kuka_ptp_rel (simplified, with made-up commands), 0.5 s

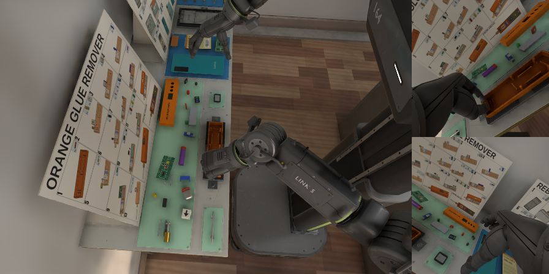R joints -10 61 -27 130 19 -52 61, 376 -227 144, 0 21 -98, 100 0 0, 81, tips 13 -10 103, 18 89 104, 3 90 105, -11 90 102, -24 88 86. L joints -13 10 -39 109 -29 -68 48, 349 63 35, 0 5 -100, -100 -7 0, 2, tips 13 -29 104, 14 -48 105, 5 -38 52, -9 -35 47, -18 -35 43. Torso joints 922. Base. Camera 369 298 687, 1 -45 -89, -100 -6 2

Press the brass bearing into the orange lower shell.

L: PTP_REL {A1 0.40, A2 -0.69, A3 -0.62, A4 -0.64, A5 -1.47, A6 -1.34, A7 -0.30}
L: GRIP(0.0)
